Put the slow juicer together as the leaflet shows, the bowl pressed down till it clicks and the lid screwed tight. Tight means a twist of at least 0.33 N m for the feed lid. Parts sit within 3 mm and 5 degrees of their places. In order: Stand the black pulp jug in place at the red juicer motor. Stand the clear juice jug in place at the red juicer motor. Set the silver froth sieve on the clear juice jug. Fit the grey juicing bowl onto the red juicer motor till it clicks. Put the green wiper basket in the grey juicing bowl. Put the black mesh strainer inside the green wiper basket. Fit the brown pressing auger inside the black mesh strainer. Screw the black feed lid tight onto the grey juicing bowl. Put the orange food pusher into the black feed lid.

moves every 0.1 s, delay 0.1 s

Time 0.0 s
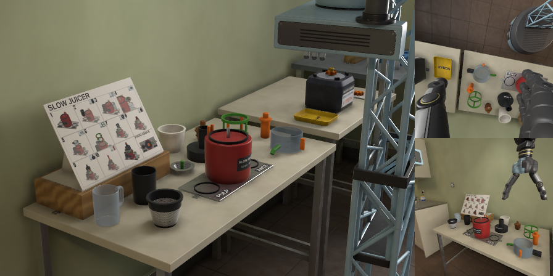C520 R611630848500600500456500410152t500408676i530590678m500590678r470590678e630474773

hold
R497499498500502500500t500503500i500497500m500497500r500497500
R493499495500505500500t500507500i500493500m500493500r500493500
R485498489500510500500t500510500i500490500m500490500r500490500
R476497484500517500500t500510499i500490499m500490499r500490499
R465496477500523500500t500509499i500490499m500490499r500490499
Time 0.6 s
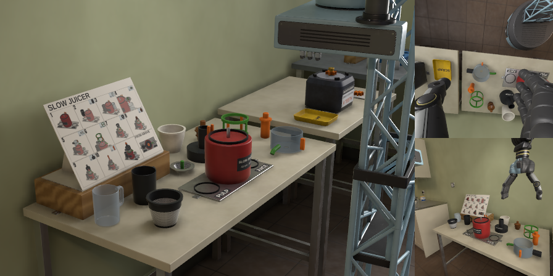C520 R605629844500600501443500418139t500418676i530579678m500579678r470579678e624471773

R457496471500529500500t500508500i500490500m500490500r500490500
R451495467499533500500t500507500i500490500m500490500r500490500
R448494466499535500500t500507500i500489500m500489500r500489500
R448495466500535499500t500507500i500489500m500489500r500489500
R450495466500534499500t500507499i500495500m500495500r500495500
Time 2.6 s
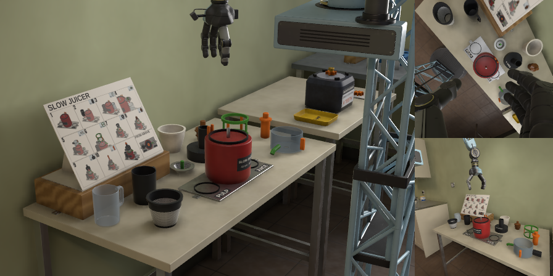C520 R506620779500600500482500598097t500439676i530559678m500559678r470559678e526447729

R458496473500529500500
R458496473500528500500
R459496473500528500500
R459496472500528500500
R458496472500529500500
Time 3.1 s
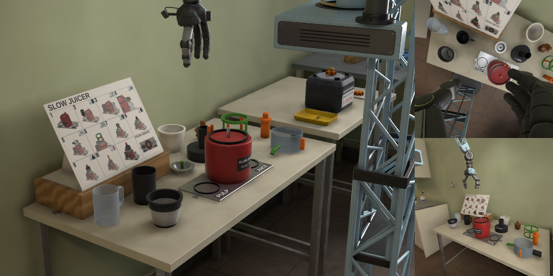C520 R484617764500600500536500593097t500439676i530559678m500559678r470559678e509450708

R457497471500530500500
R455496471500530500500
R453496470500531500500e474515450
R453496469500532500500e476518450
R458496472501529500500e482516458
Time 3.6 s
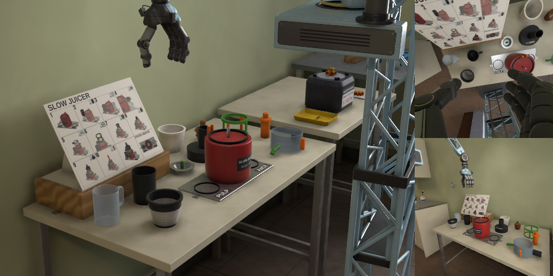C520 R459615747500600500581500558097t500439676i530559678m500559678r470559678e495458682

R466497477501524500500e487513467
R477498485500517500500e491510478
R485499491500510501500e495506487
R492500495500505501500
hold
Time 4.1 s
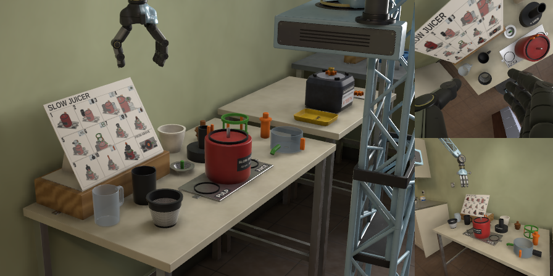C520 R447614739500600500594500533097t500439676i530559678m500559678r470559678e491462671

hold
hold
hold
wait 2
R501502501e500503501
R500506500e500507501
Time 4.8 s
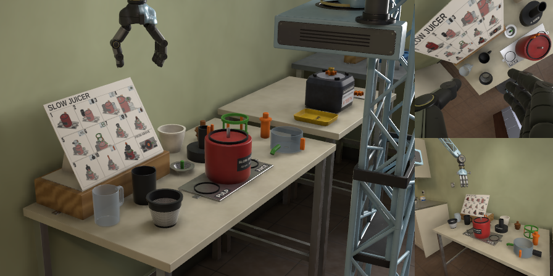C520 R447614739500600500595500532097t500439676i530559678m500559678r470559678e491463671

R500510500e500511500
R500513500e500514500
R501517500e500518500
R500521500e500521501
R500524500e499523501
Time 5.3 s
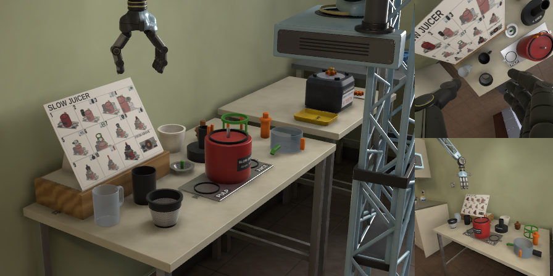C520 R447621739500600500595500532097t500439676i530559678m500559678r470559678e491469671

R500526500e498524502
R500524500e498523501
R500520501e500520500
R501519500e500520500
R501519500e500520500
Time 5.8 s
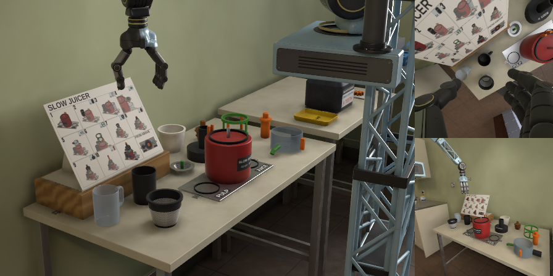C520 R447635739500600500595500532097t500439676i530559678m500559678r470559678e490483671

R500520500e500520500
R500519500e500520500
R500518500e501519500
R500520500e500520501
R500520500e500521501
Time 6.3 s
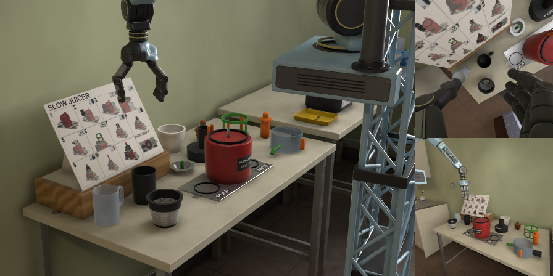C520 R447645739500600500595500532097t500439676i530559678m500559678r470559678e490494671

R500521500e500521500
R500521500e500521500
R501520500e500521500
R501521500e500521500
R500521500e500521500
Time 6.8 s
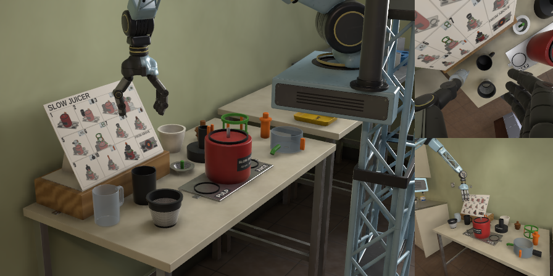C520 R447657739500600500595500532097t500439676i530559678m500559678r470559678e490505671

R500520500e500521500
R500520500e500521500
R500520500e500521500
R500521500e500521501
R500520500e500521500
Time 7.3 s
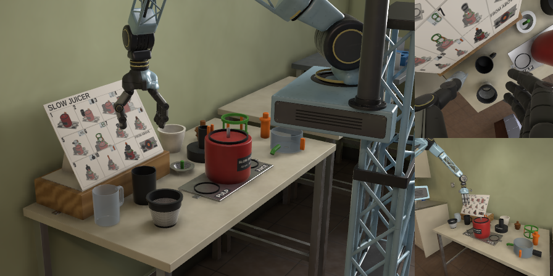C520 R447668739500600500595500532097t500439676i530559678m500559678r470559678e490516671

R501520500e500521500
R500520500e500521500
R500521501e500521501
R500522501e499522501
R500521500e500521500
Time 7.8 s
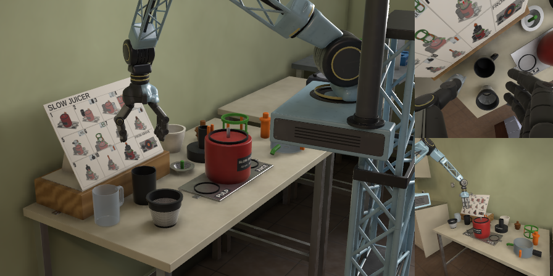C520 R447679739500600500595500532097t500439676i530559678m500559678r470559678e490528672

R500520499e500520500
R501519500e500520500
R501519500e500520500
R500520500e500521500
R500520500e500521500
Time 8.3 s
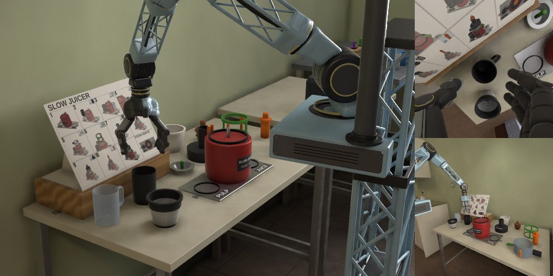C520 R447690739500600500595500532097t500439676i530559678m500559678r470559678e490539671

R500519500e501520500
R500515500e502518499
R500511500e502514499
R500507500e501509500
hold
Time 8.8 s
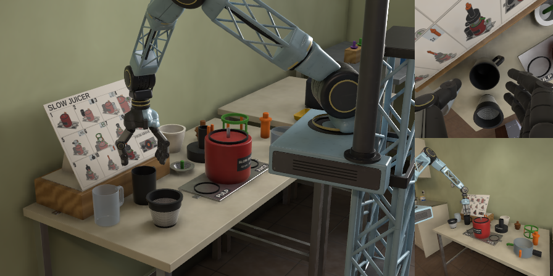C520 R447699739500600500595500532097t500439676i530559678m500559678r470559678e491547671

hold
R500498500500498500500
R500496500500495500500
R500493500500489500500
R501491501500482500500
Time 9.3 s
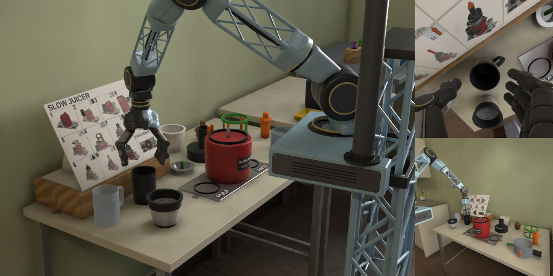C520 R447698739500600500593500536097t500439676i530559678m500559678r470559678e492546671

R501490501500474500500
R500489500500468500500
R500490500500463499500
R500490500499459499500
R500492500499458500500
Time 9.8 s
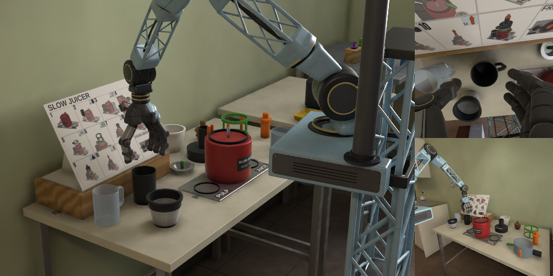C520 R447692739500600501557499582097t500439676i530559678m500559678r470559678e499538679

R500492500500458500500
R500493500500457500500
R500494500499457500500
R501496501499458500500
R500497500500458500500e509494515
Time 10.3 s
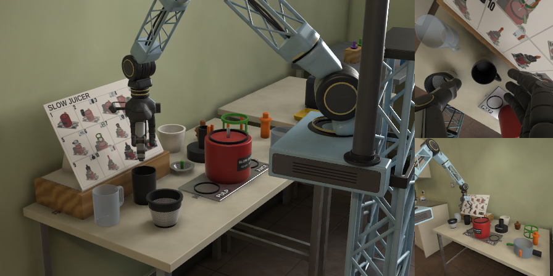C520 R447689739500600501488500599097t500439676i530559678m500559678r470559678e504533687

R500499499500458500500
R500500499499458500500
R500500501499458500500
R500500501500458500500
R500500500500458500500
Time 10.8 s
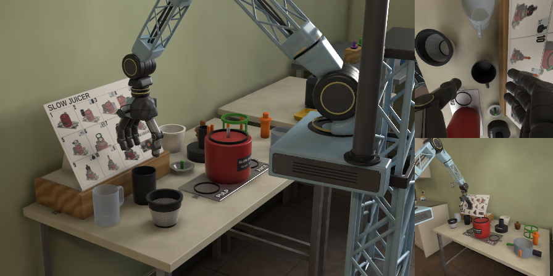C520 R447688739500600501416500554097t500439676i530559678m500559678r470559678e510531699

R500500500500458500500
R500501501499458500500
R500502500499458500500
R500503500500458500500
R501505500500458500500
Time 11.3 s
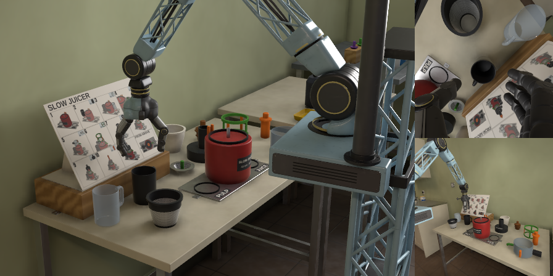C520 R447688739500600500401500484097t500439676i530559678m500559678r470559678e514530707

R500508500499458500500
R500510501499458500500
R500511501500458500500
R500512499500459500500e502509519
R500513499499461500500e501510518
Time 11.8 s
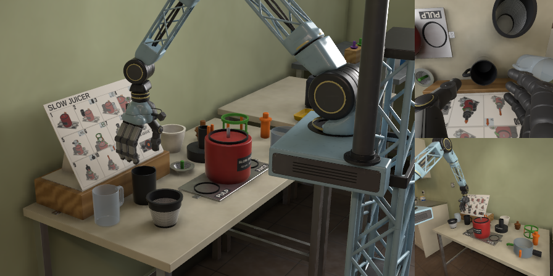C520 R447692740500600500443500418097t500439676i530559678m500559678r470559678e517533719

R500514501499464501500e501511519
R501513501500471501500e501510517
R500511500500478500500
R500508499500486500500
R500506500500493500500
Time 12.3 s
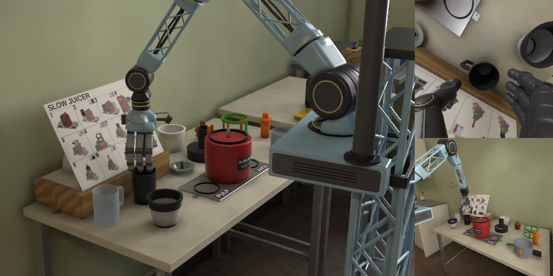C520 R447699740500600500500500400097t500439676i530559678m500559678r470559678e517539728

hold
R500501500
R500500500500500500500
hold
R501501500
R501505500
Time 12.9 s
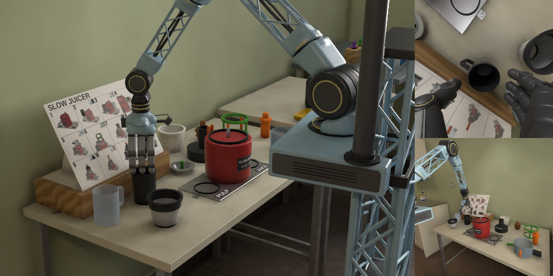C520 R447701740500600500507500400097t500439676i530559678m500559678r470559678e517540729

R502510499
R502517499
R502522499t500502500i500498500m500498500r500498500
R501519500t500505500i500495500m500495500r500494500
R501513500t500508500i500491500m500491500r500491500
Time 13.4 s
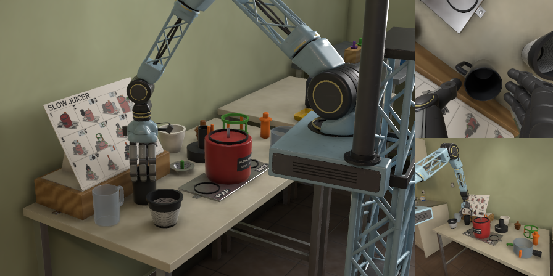C520 R448710739500600500507500400094t500440676i530557678m500557678r470557678e513545731

Rt500511500i500489500m500489500r500489500
R500502500i500488500m500489500r500489500
Rt500507500i500495500m500495500r500495500
Rt500498500i500496500m500501500r500496500
Rt500504500i500499500m500497500r500499500
Rt500510499i500497500m500494500r500497500
Rt500515498i500495499m500491499r500495499
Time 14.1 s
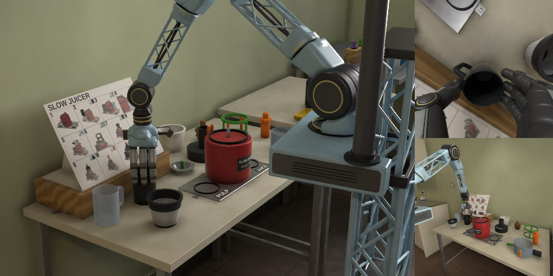C520 R448711739500600500507500400079t500447676i530545678m500550678r470545678e512546731

hold
R500499499t500514498i500494499m500486499r500493499
R500496500i500495500m500484499
R500491500
R500483500t500514499
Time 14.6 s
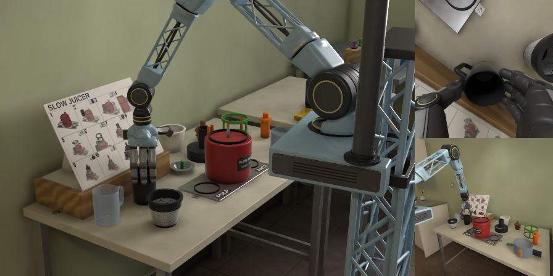C520 R448711739500600500507500400076t500451676i530540677m500550678r470542678e512546731

R500475500
R500467500
R501462501500501500500
R506464503500506500500
R511470504500511500500
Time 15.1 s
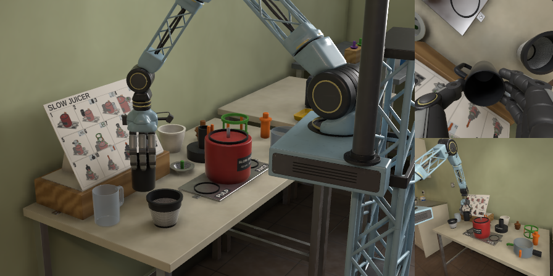C520 R448697739500600500506500400076t500450676i530540678m500550678r470542678e520537728

R518481506500518500500
R525491509500525500500
R532501512500532500500
R537509513500536499500
R540514514500539499500
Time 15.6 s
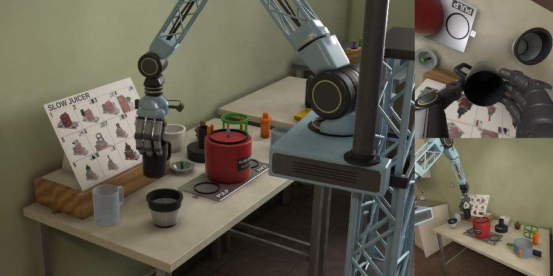C520 R461689744499600500461500408076t500450676i530540678m500550678r470542678e528527723

R541515514500540500500
R541515514500540500500
R541515514500540500500
R539515514500538499500
R537513513500536499500
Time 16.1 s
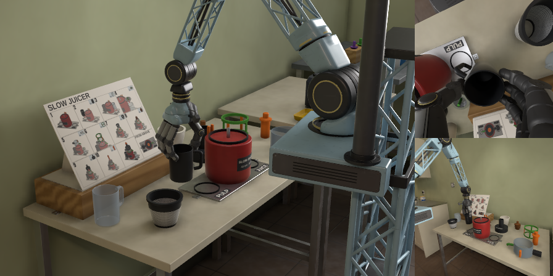C520 R483697752499600500408499460076t500450676i530540678m500550678r470542678e529526723

R531510511500530500500
R524508508500524500500
R516506505500516499500
R510504504500510499500
hold
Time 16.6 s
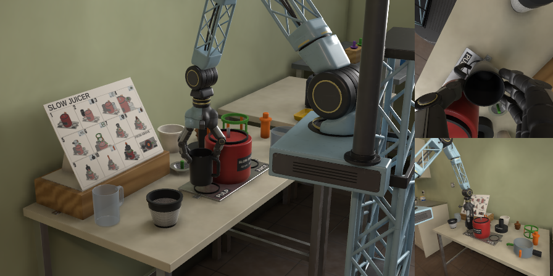C520 R497702757500600500400500505076t500450676i530540678m500550678r470542678e530527725

hold
hold
R500500500501500500500
hold
R501501500
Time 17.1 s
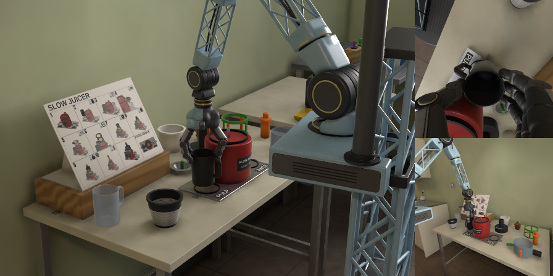C520 R497702757500600501400500508076t500450676i530540678m500550678r470542678e530527725

R503502501
R505506504499501501500
R508510506
R508513506499501501500
R505512503
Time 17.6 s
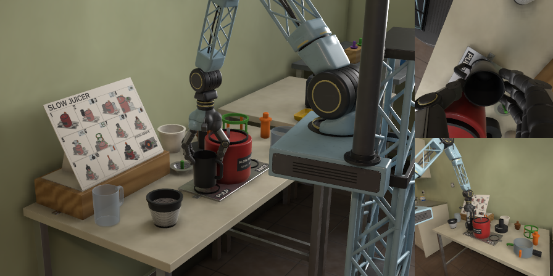C520 R500705759499600500400499509076t500450676i530540678m500550678r470542678e530529728

R503510501500501501500
R501506500
R500502500
R500501500
hold
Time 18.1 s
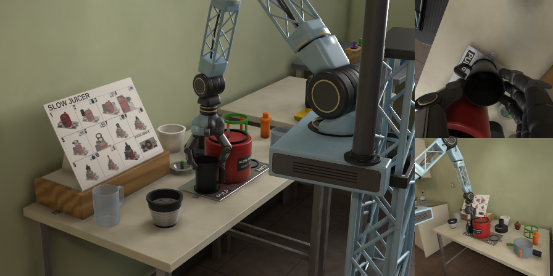C520 R501710759498600499400498510076t500450676i530540678m500550678r470542678e530532733

hold
R500500500t500507500i500498500m500493500r500497500
Rt500499500i500499500m500499500r500499500
Ri500501500m500501500r500501500
Ri500501500
Rt500499500i500502500m500501500r500501500
Ri500502500m500501500r500502500
Rt500495500i500506500m500505500r500506500
Rt500491500i500512500m500508500r500512500
Rt500493500i500513500m500506500
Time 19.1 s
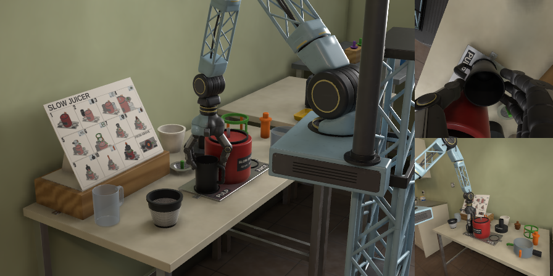C520 R501710760498600499400498510087t500445676i530546678m500556678r470548678e530532733

Rt500497500i500509500m500502500
Rt500501500m500499500
R500497500m500498500
R500493500m500497500
R500485500e505490489
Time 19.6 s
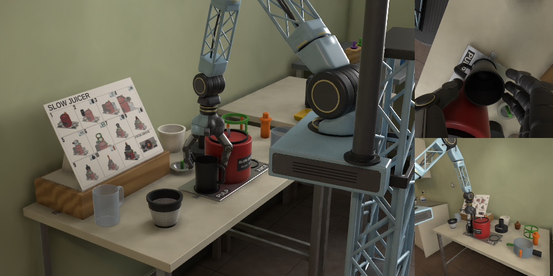C520 R501708760498600500400498510091t500442676i530555678m500557678r470555678e531531732

R500478499
R496472496500499500500
R490469493500497500500
R481472487500496500500
R472478480500494499500t500499500i500501500m500501500
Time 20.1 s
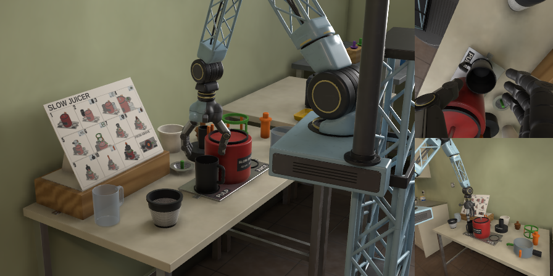C520 R497694756497600500400497506090t500442676i530555678m500555678r470555678e536521721

R464485473500492499500t500496500i500504500m500504500r500504500
R456492468500491499500
R452496465500490500500
R450498463500489500500
R450497463500489500500i500501500
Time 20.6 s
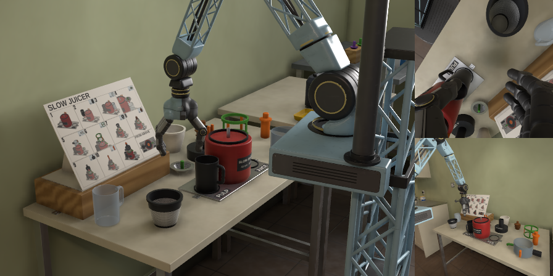C520 R476689741499600500400499491096t500439676i530558678m500559678r470558678e529521711

R450497463500489500500
R450498463500489500500
R450498463500489500500
R450498463500489500500
R451499463500490500500e477514480
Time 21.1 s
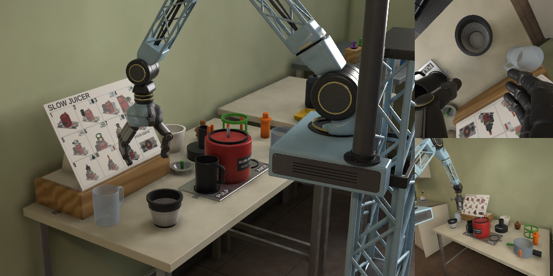C520 R446688719500600500405500468097t500439676i530559678m500559678r470559678e514527698

R453503465500490501500e476516481
R457508467500490501500e475519486
R464512473500492500500
R471513479500494500500
R480512485500496501500
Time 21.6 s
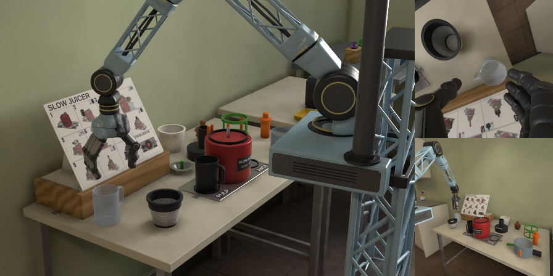C520 R426692703501600500411501454097t500439676i530559678m500559678r470559678e503536691

R489511492500498501500
R495508497500499501500
R498503499
hold
hold
